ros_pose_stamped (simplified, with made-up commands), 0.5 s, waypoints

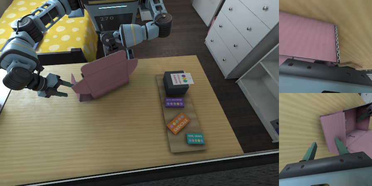R 630 -303 75, -17 52 -84, -28 79 55, 59. L 517 -9 23, 46 22 -86, -36 93 5, 14. Base. Camera 1057 -25 653, -50 12 -86, 21 98 2
right_pose: {position: {x: 0.6302, y: -0.3035, z: 0.0749}, orientation: {x: 0.162, y: -0.944, z: -0.283, w: 0.042}}
right_gripper: {position: 0.0594}
left_pose: {position: {x: 0.5175, y: -0.0086, z: 0.0233}, orientation: {x: -0.168, y: 0.949, z: 0.072, w: 0.257}}
left_gripper: {position: 0.0143}
base: {forward: 0.0000, left: 0.0000, turn_left: 0.000}

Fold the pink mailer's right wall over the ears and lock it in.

right_pose: {position: {x: 0.6065, y: -0.2340, z: 0.0814}, orientation: {x: 0.162, y: -0.943, z: -0.286, w: 0.043}}
right_gripper: {position: 0.0564}
left_pose: {position: {x: 0.5211, y: -0.0058, z: 0.0124}, orientation: {x: -0.170, y: 0.946, z: 0.079, w: 0.266}}
left_gripper: {position: 0.0139}
